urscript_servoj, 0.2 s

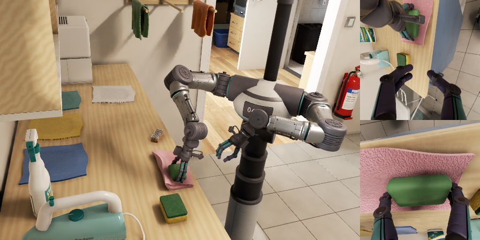R joints 113 30 46 97 -93 -63 23, 398 -191 26, 23 -25 -94, 74 67 0, 83, tips 0 -50 96, 8 49 97, -8 46 97. L joints 93 24 94 106 71 64 -141, 375 -37 130, 41 -46 -79, -53 58 -61, 21, tips 0 17 96, 8 -16 97, -8 -16 97. Torso joints 332. Camera 1260 206 740, -80 -37 -47, -45 89 6
servoj([1.9694, 0.5194, 0.7995, 1.6986, -1.6250, -1.1034, 0.4030]) # right
rq_move(0) # right
set_thumb([0.000, -0.050, 0.096]) # right
set_index([0.008, 0.049, 0.097]) # right
set_middle([-0.008, 0.046, 0.097]) # right
servoj([1.6221, 0.4104, 1.6431, 1.8443, 1.2436, 1.1101, -2.4534]) # left
rq_move(189) # left
set_thumb([0.000, 0.017, 0.096]) # left
set_index([0.008, -0.016, 0.097]) # left
set_middle([-0.008, -0.016, 0.097]) # left
set_torso([0.332])

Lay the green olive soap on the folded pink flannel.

servoj([1.9797, 0.5215, 0.8020, 1.7008, -1.6161, -1.1100, 0.3962]) # right
rq_move(7) # right
set_thumb([0.000, -0.047, 0.097]) # right
set_index([0.008, 0.045, 0.098]) # right
rq_move(190) # left
set_thumb([0.000, 0.016, 0.096]) # left
